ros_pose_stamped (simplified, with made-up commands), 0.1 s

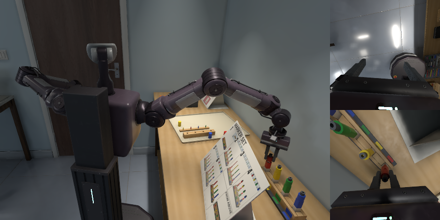R 97 -769 119, 0 0 -100, 38 92 0, 23. L 404 380 3, 0 0 -100, 0 -100 0, 110. Base. Camera -757 -399 706, 90 14 -41, 17 -99 2
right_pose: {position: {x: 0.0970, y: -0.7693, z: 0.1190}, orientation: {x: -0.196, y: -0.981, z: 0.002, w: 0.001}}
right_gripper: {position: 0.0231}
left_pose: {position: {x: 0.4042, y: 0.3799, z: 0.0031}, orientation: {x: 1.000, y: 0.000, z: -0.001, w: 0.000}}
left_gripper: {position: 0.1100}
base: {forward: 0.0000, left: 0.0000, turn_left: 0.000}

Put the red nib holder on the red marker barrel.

right_pose: {position: {x: 0.0978, y: -0.7701, z: 0.1191}, orientation: {x: -0.408, y: -0.913, z: 0.003, w: -0.002}}
right_gripper: {position: 0.0141}
